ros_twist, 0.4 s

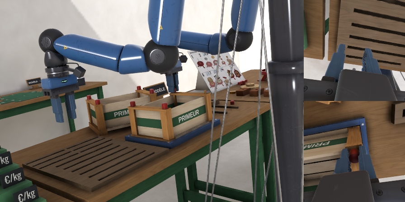R 477 -173 138, 1 0 -100, 1 -100 0, 19. L 405 411 175, 0 0 -100, 2 -100 0, 34. Base. Camera -490 938 383, 69 -70 -19, -72 -68 -13

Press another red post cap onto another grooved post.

right_twist: {linear: {x: 0.000, y: 0.001, z: -0.012}, angular: {x: 0.00, y: 0.00, z: 0.00}}
right_gripper: {position: 0.000}
left_twist: {linear: {x: 0.000, y: 0.000, z: 0.000}, angular: {x: 0.00, y: 0.00, z: 0.00}}
left_gripper: {position: 0.034}
cmd_vel: {linear: {x: 0.000, y: 0.000}, angular: {z: 0.000}}
